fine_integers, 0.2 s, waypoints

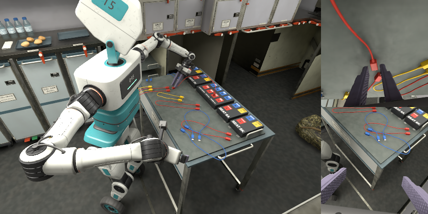R 429 -228 1068, 6 62 -78, 99 -10 0, 128. L 208 576 844, -31 -45 -84, 82 -57 0, 26. Base. Camera 556 -713 1728, -26 72 -64, 94 35 1
42911,-22770,106787,-19312,-17456,-6823,12800,20821,57601,84409,24637,12914,-7366,2580,0,0,0

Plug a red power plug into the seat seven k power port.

42916,-22794,106806,-19301,-17497,-6832,12800,20819,57598,83311,24567,13078,-7278,2580,63,-8,-2
